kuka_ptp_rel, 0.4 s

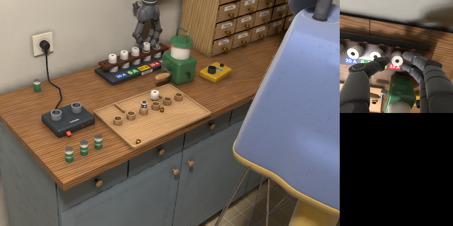R joints 129 28 -140 104 -53 25 -101, 784 -223 963, 1 0 -100, -17 -99 -1, 31, tips 0 -28 177, 15 25 178, -15 25 178. Torso joints 627. Camera -201 1221 1817, 41 -71 -57, -83 -55 9

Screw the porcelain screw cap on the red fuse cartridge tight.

PTP_REL {A1 2.06, A2 -2.71, A3 -5.10, A4 0.61, A5 5.85, A6 1.24, A7 -35.75}
GRIP(30.5)
